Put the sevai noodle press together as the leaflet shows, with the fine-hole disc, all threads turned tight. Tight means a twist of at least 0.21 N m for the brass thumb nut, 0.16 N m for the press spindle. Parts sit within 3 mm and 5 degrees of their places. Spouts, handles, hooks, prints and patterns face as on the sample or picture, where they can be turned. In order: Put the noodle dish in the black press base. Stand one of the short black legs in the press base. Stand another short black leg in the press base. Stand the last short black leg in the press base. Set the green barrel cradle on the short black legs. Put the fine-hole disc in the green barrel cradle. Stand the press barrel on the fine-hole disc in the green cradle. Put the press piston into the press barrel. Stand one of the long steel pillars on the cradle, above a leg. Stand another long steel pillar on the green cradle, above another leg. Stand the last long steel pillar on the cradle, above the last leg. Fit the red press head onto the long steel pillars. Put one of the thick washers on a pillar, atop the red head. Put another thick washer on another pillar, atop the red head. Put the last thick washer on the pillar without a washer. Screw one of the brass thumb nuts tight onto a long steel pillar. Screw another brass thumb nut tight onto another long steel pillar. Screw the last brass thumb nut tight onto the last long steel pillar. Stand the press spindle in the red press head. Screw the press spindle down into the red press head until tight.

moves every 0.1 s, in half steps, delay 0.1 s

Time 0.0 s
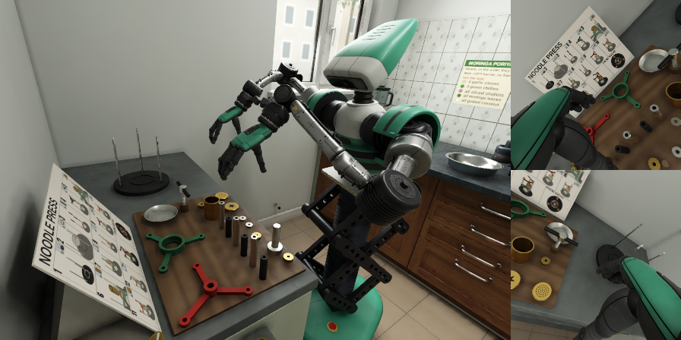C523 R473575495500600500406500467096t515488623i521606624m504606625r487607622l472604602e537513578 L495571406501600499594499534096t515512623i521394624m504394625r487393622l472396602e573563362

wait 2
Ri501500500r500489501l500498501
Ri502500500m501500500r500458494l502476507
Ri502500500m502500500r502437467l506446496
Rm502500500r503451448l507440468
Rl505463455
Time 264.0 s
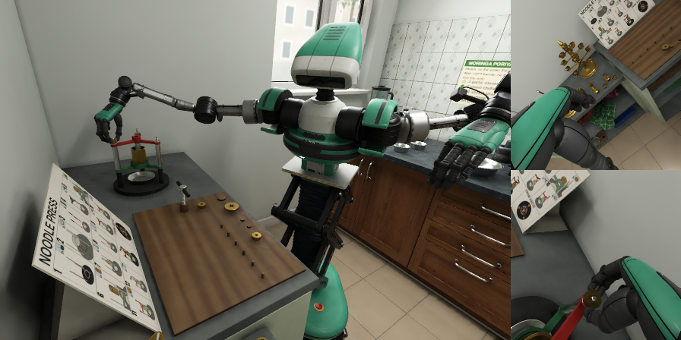C523 R363578486501600501450501414022t513528624i524564625m506565625r490540562l479539556e448554536 L612556375501600500590499543096t515512623i521394624m504394625r487393622l472396602e681532447

R500498500498568501500t506527490i498489497m499487495r500500497l500500498
R498498501498554501500t507527490m499485494l500500498
R498498501500542500500m499486494r500501497l500501498
R498498501500534500500t509525491i498491497l500501498
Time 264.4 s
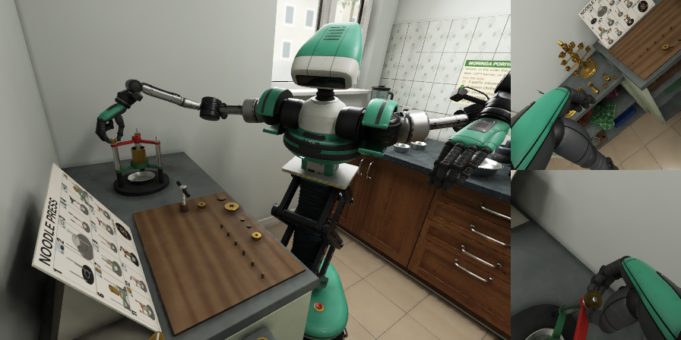C523 R364578485500600501421500439020t511529624i524563625m506566625r490540559l479539554e450554543 L612556375501600500590499543096t515512623i521394624m504394625r487393622l472396602e681532447

R499498503500532500500t509523492i498493498m499487495
R497498503500532500500t510522493r500501499l500501499
R497498503500534500500t510521493i498494498l500501499
R499498503500534500500m500488496r499501499l500501499
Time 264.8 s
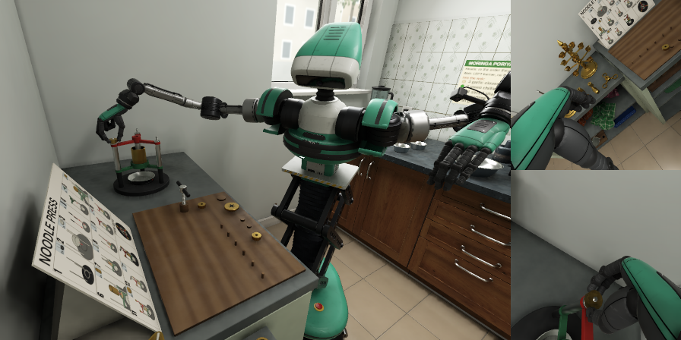C523 R364578485500600500408500460020t512529624i524563625m506566625r490541557l478541552e450554544 L612556375501600500590499543096t515512623i521394624m504394625r487393622l472396602e681532447

R498500505502534499500t509520493r499501499
R498498505502534499500t509520494
R500500504500534500500t509519494r500501499
R500500504500534500500
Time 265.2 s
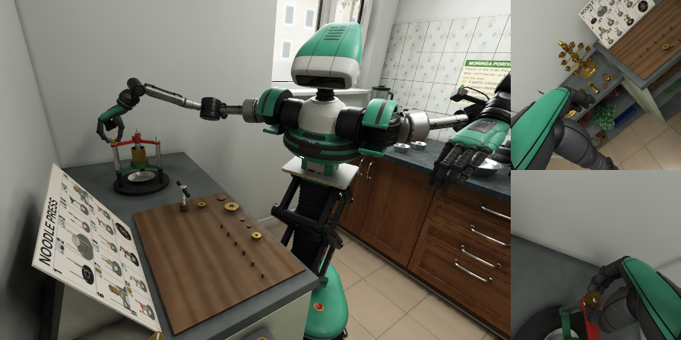C523 R363578485500600500402500481021t512529624i524562625m507567626r490542556l478542551e449555542 L612556375501600500590499543096t515512623i521394624m504394625r487393622l472396602e681532447

R500500504502534499500i498495498
R498500505502534499500
R500500504502534499500t509519494
R501500506502534499500t510520494m498486495
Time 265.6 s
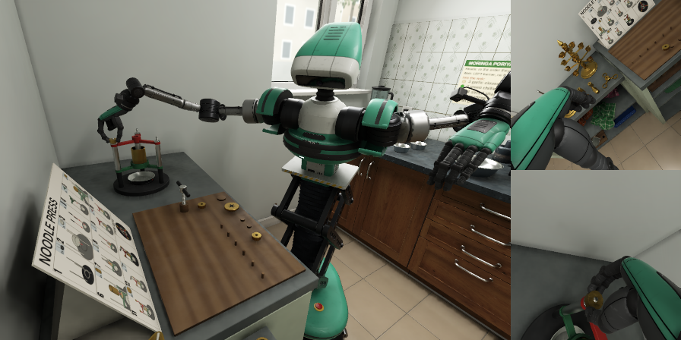C523 R363578485500600500400500503021t513529624i524562624m507567626r490543556l478542551e448556538 L612556375501600500590499543096t515512623i521394624m504394625r487393622l472396602e681532447

R501500506502528499500
R501500506500518500500
hold
hold
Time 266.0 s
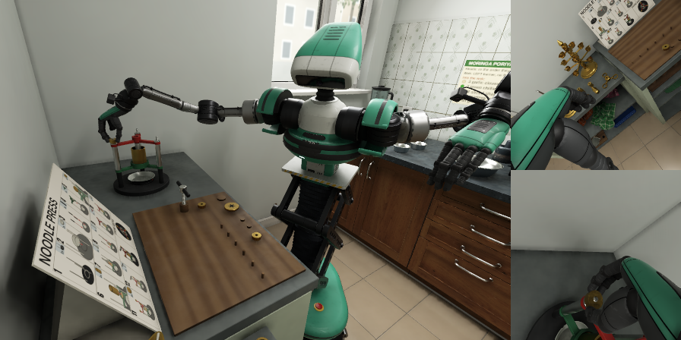C523 R363578485499600500402499517021t513530624i524563624m505567626r490543556l478542551e448557535 L612556375501600500590499543096t515512623i521394624m504394625r487393622l472396602e681532447

Rt509517495m500488495
Rt504507498i499498499m500495498
Rt500499500i500501500m500501500
Rm500501500
Rt501499500i500502500m500502500
Rt501498500i500501500m500502500
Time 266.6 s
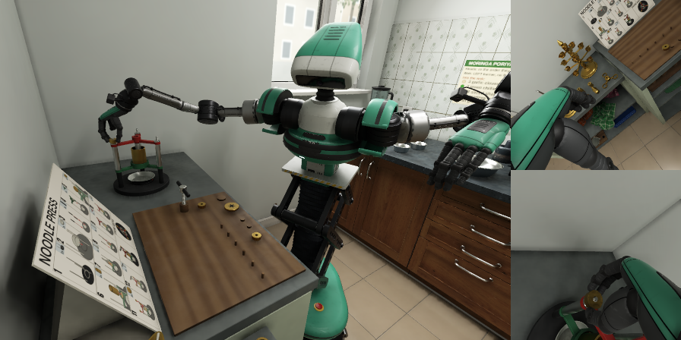C523 R363578485499600500402499518024t512528624i525565625m505568626r490543556l478542551e448557535 L612556375501600500590499543096t515512623i521394624m504394625r487393622l472396602e681532447

Rt500495500i500503500m500504500r500500501
Rt501495500i499506500r500499502l500499501
Rr500498506l501498505
Rt502498500i499502500m501500499r500499504l500499504
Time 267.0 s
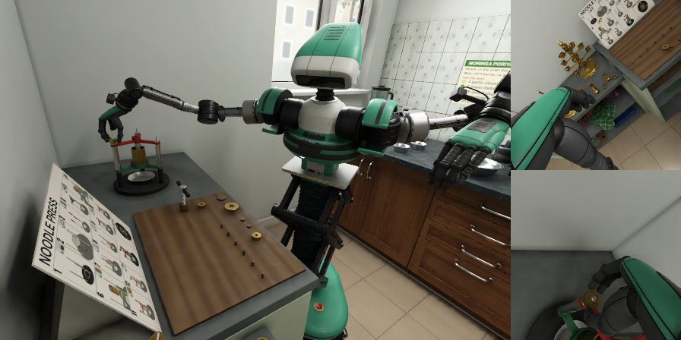C523 R363578486500600501402500519034t513523624i524571625m505572626r490542557l478541551e448557535 L612556375501600500590499543096t515512623i521394624m504394625r487393622l472396602e681532447

Rr500499506l501498504
Rr500499505l501498503
Rl501499503
R500498500r500500502
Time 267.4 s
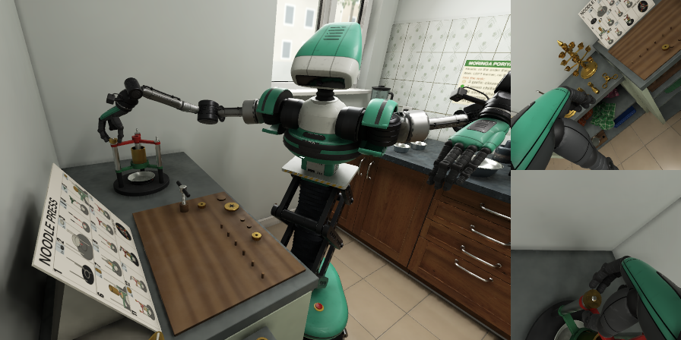C523 R363578486500600501402500519035t515522624i523571625m506572625r490540564l479538557e448557535 L612556375501600500590499543096t515512623i521394624m504394625r487393622l472396602e681532447

Rr500500501
Rl500500501
R500496500
R500490500l500501501
R500474500t500497500i500504500m500504500
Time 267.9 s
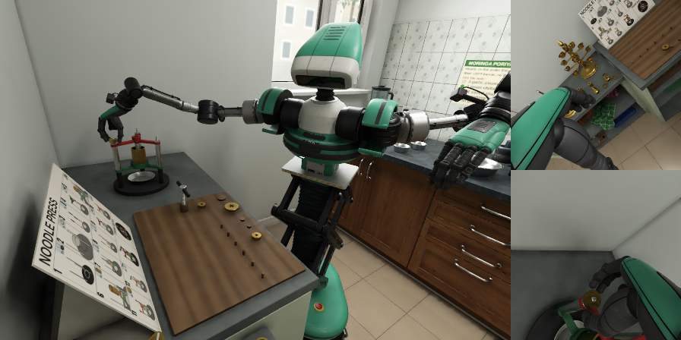C523 R363577485500600501402500519035t515522624i523571625m506572625r490540566l479539559e448556535 L612556375501600500590499543096t515512623i521394624m504394625r487393622l472396602e681532447

R500452500
R506436498500498500500
R517434493500490500500
R532448484500482500500
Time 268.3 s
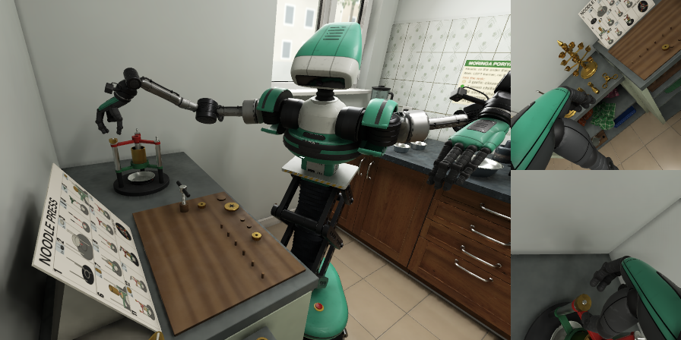C523 R365566485500600501401500516042t515519624i523575625m506576625r490540566l479539559e447554532 L612556375501600500590499543096t515512623i521394624m504394625r487393622l472396602e681532447

R551474476500472500500
R562500471502464499500e510496548
R567516469502460499500e515494559
R568524466499460498500e516490558
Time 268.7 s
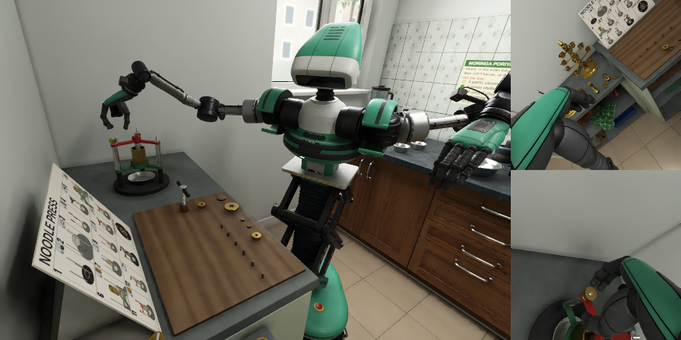C523 R375564479500600501400500494042t515519624i523575625m506576625r490540566l479539559e449553540 L612556375501600500590499543096t515512623i521394624m504394625r487393622l472396602e681532447

R570530466499460498500
R570530466499458498500
R572530465499458498500
R570530466499460498500
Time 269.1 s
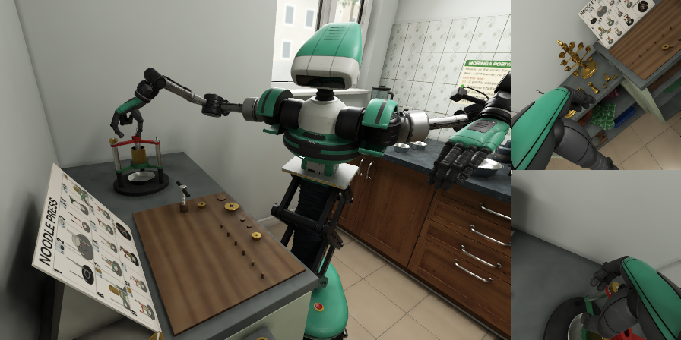C523 R389570472500600501406500467042t515519624i523575625m506576625r490540566l479539559e452550550 L612556375501600500590499543096t515512623i521394624m504394625r487393622l472396602e681532447

R570532466499460498500
R568530466499460498500
R568530466499460498500
R568530466499460498500
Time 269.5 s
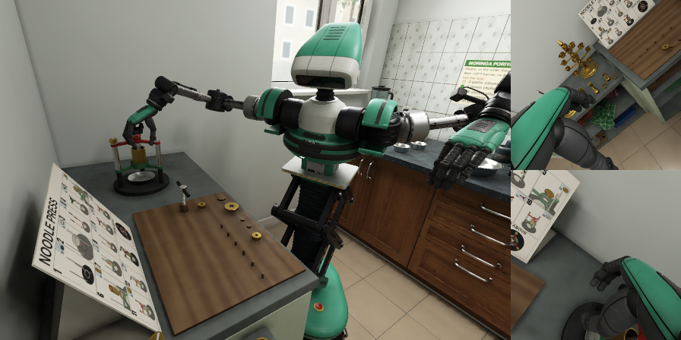C523 R403576465500600501418500442042t515519624i523575625m506576625r490540566l479539559e455546555 L612556375501600500590499543096t515512623i521394624m504394625r487393622l472396602e681532447

R570530466499458498500
R568528466500458500500
R568528466498460501500
R568530466497460499500
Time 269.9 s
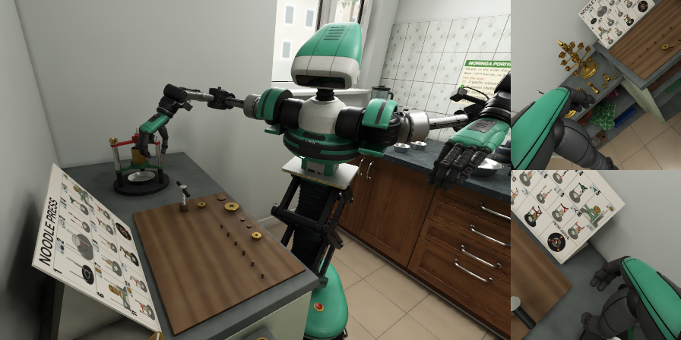C523 R416582458499600501438500422042t515519624i523575625m506576625r490540566l479539559e456544557 L612556375501600500590499543096t515512623i521394624m504394625r487393622l472396602e681532447

R568530466499460498500
R568530466500460500500
R568528466500460500500
R568528466500460500500
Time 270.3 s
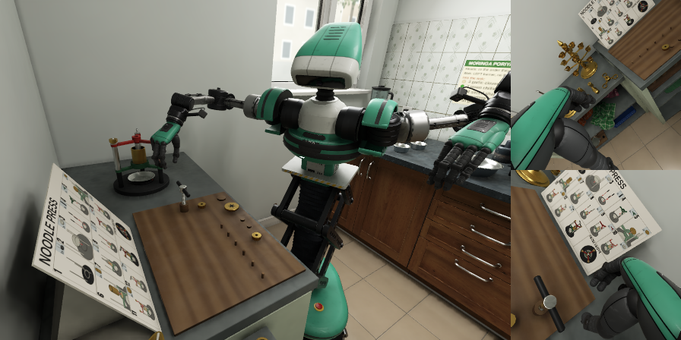C523 R430588451499600501462500408042t515519624i523575625m506576625r490540566l479539559e455546556 L612556375501600500590499543096t515512623i521394624m504394625r487393622l472396602e681532447

R570528466499460498500
R568530466499460498500
R568530466499460498500
R568530466500460500500
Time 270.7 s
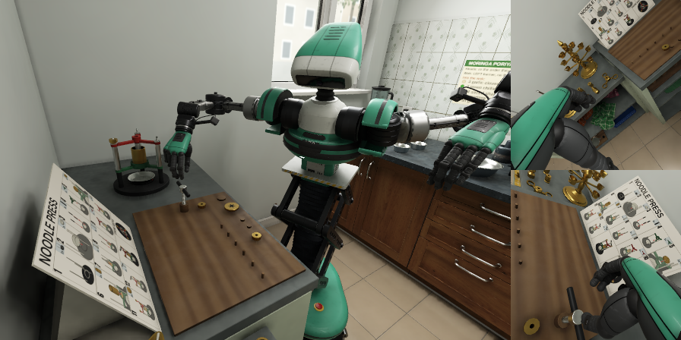C523 R442593445500600501485500401042t515519624i523575625m506576625r490540566l479539559e454550553 L612556375501600500590499543096t515512623i521394624m504394625r487393622l472396602e681532447

R568530466500460500500
R569528468500462500500e489536459
R568528466500462500500e490536456
R570528466500460500500
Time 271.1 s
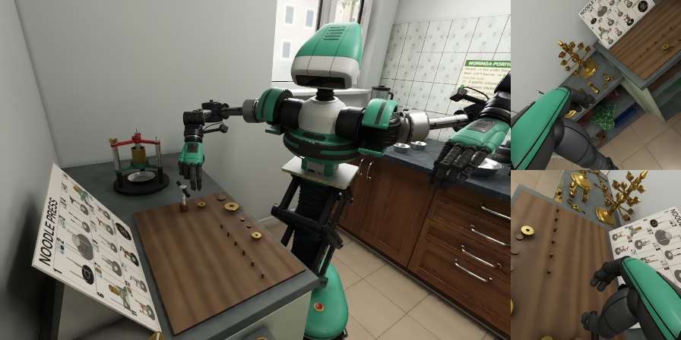C523 R457600437499600501516501401042t515519624i523575625m506576625r490540566l479539559e451559543 L612556375501600500590499543096t515512623i521394624m504394625r487393622l472396602e681532447

R568530466500460500500
R568530466499460498500
R568528466499460498500
R568528466500460500500
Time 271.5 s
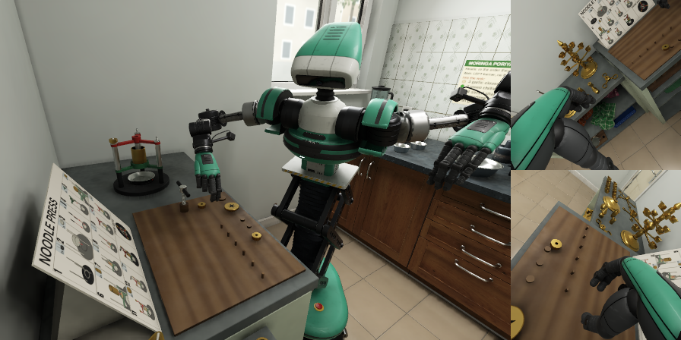C523 R471606430500600501543501410042t515519624i523575625m506576625r490540566l479539559e450569532 L612556375501600500590499543096t515512623i521394624m504394625r487393622l472396602e681532447

R568528466500460500500
R568528466500460500500
R568528466500460500500
R568528466500460500500
